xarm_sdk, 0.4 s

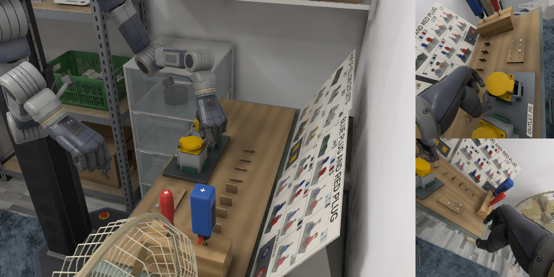R 333 -309 195, 0 0 -100, 100 0 0, 26, tips 15 18 124, 15 75 125, 6 43 74, -10 41 66, -21 39 60. L 494 6 99, -6 3 -100, -64 77 6, 7, tips 18 -32 106, 18 -64 108, 7 -43 72, -10 -41 64, -22 -39 58. Base. Camera 817 -887 743, -28 78 -55, 95 33 -1
right.set_servo_cartesian([332.8, -309.1, 194.6, -179.9, -0.1, 89.9])
right.set_gripper_position(231)
right.move_thumb(14.9, 18.1, 124.5)
right.move_index(15.2, 75.1, 125.1)
right.move_middle(6.2, 43.2, 74.0)
right.move_ring(-10.0, 40.6, 65.6)
right.move_little(-21.4, 38.7, 59.8)
left.set_servo_cartesian([493.9, 5.7, 99.4, 176.5, -1.5, -140.3])
left.set_gripper_position(64)
left.move_thumb(17.6, -31.5, 106.3)
left.move_index(17.6, -64.2, 107.5)
left.move_middle(6.6, -43.3, 72.4)
left.move_ring(-10.1, -40.7, 64.5)
left.move_little(-21.8, -39.4, 58.3)
base.move(0.0, 0.0, 0.0)

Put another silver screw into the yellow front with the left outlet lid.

right.set_servo_cartesian([332.9, -309.2, 194.6, -179.9, -0.1, 89.9])
right.set_gripper_position(232)
right.move_thumb(14.7, 17.9, 124.5)
right.move_index(15.1, 75.0, 125.1)
right.move_middle(6.1, 43.2, 74.2)
right.move_ring(-10.0, 40.6, 65.7)
right.move_little(-21.2, 38.6, 59.8)
left.set_servo_cartesian([493.9, 5.4, 108.1, 176.5, -1.5, -140.3])
left.set_gripper_position(70)
left.move_thumb(17.6, -29.8, 106.3)
left.move_index(17.7, -64.1, 107.7)
left.move_middle(5.8, -43.2, 74.0)
left.move_ring(-10.1, -40.6, 66.0)
left.move_little(-21.6, -39.4, 58.6)
base.move(0.0, 0.1, 0.0)
